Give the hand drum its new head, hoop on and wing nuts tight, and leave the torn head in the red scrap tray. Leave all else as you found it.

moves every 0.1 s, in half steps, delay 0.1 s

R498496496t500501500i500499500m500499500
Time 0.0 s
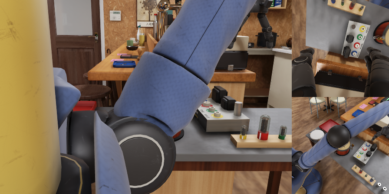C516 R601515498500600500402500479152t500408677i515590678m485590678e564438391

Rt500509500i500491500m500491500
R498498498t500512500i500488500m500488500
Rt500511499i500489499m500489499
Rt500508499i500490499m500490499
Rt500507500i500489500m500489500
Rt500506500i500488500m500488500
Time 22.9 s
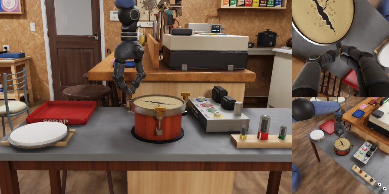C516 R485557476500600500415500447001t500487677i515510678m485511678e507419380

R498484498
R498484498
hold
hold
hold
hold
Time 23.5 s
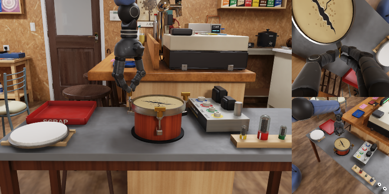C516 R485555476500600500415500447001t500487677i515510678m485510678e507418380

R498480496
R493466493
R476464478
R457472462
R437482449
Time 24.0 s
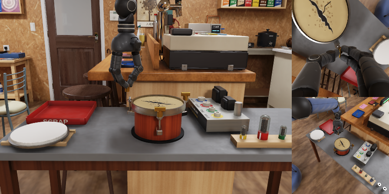C516 R479549472500600500415500447001t500487677i515510678m485510678e507414376

R427496440
R429520442
R435544449
R453570462
R472588476
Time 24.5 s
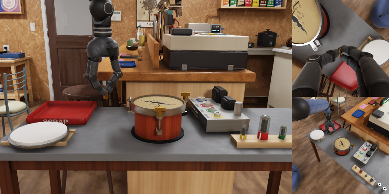C516 R462558459501600500415501447001t500487677i515510678m485510678e509417376

R487594487
R495592492
R498576496i500493497m500494498
R498560498
R500538498
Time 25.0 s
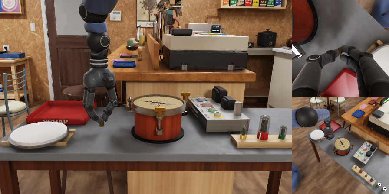C516 R460583458500600499415500447001t500487677i515510678m485510678e511433383

R500524496
R500510498
R498502498
hold
hold
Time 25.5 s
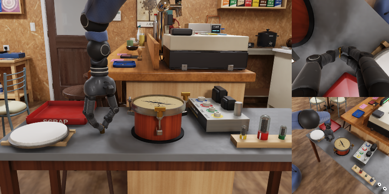C516 R460585458500600500415500447000t500487677i515510678m485510678e511435384

Rt500505498i500495498m500496498
Rt500502499i500498499m500498499
Rt500499500i500501500m500501500
Rt500498500i500502500m500502500
Rt500497500i500504500m500504500
Rt500496500i500505500m500505500
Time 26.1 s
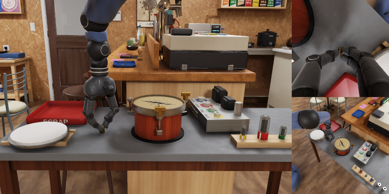C516 R460585458500600500415500447005t500485677i515512678m485512678e511435384

Rt500487500i500512500m500512500
Rt500488500i500513500m500512500
Rm500510500
hold
hold
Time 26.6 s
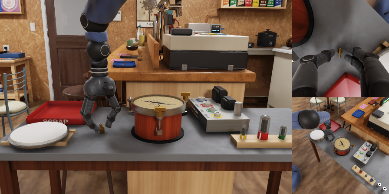C516 R460585458500600500415500447032t500472677i515526678m485526678e511435384

hold
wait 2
R500492498
R500478498
R500458496
R498432496
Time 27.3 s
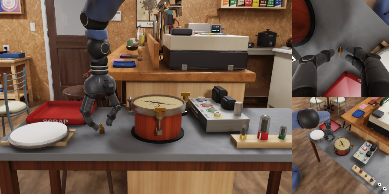C516 R460581457500600500415500447032t500472677i515526678m485527678e511432383

R500412498
R507402493
R517404487
R538412479
R558430469
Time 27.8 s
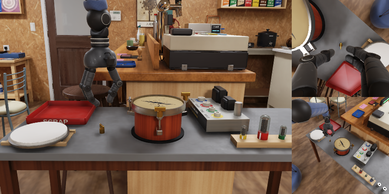C516 R467555454500600500415500447032t500472677i515526678m485527678e509414371

R573454460
R584474453
R588488452
R588494452
R590498450
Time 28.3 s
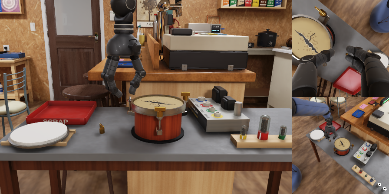C516 R487551443500600500415500447032t500472677i515526678m485527678e510401354

R588496450
R582496455
R573498458
R555502467
R534504479
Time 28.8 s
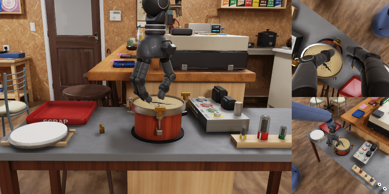C516 R508551432499600500415500447032t500472677i515526678m485527678e510396343

R521504488
R509504493
R504504496
R500504498
hold
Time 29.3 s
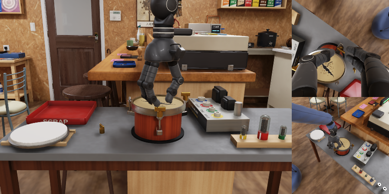C516 R512553430500600500415500447032t500472677i515526678m485527678e511397342

hold
R498496498
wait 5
R490498475
R480500454
R480498450
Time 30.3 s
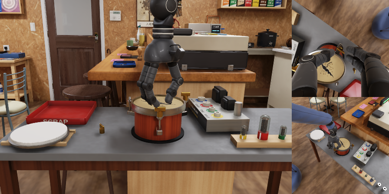C516 R510553426500600500415500447032t500472677i515526678m485527678e510395339

R485502461
R491514485
R499522506
R512516527
R517504539
